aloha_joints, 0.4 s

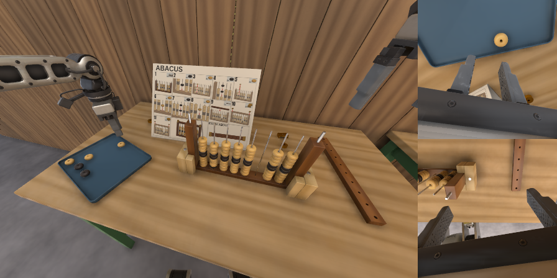R joints 141 64 -111 101 -63 110 -142, 370 -330 286, 0 0 -100, 0 -100 0, 110. L joints 111 47 -119 74 -72 81 -38, 525 341 95, -1 0 -100, 86 51 -1, 36. Torso joints 320. Base. Head 1 41. Camera 124 2 402, 76 1 -66, 2 -100 0
[1.935, 0.825, -2.083, 1.288, -1.259, 1.421, -0.661, 0.33, 2.464, 1.112, -1.940, 1.765, -1.105, 1.928, -2.476, 1.00, 0.320, 0.000, 0.000, 0.000, 0.020, 0.715]

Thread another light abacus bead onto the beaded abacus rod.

[1.849, 0.830, -2.095, 1.197, -1.274, 1.354, -0.637, 0.33, 2.464, 1.113, -1.940, 1.766, -1.105, 1.929, -2.476, 1.00, 0.320, 0.000, 0.000, 0.000, 0.020, 0.715]
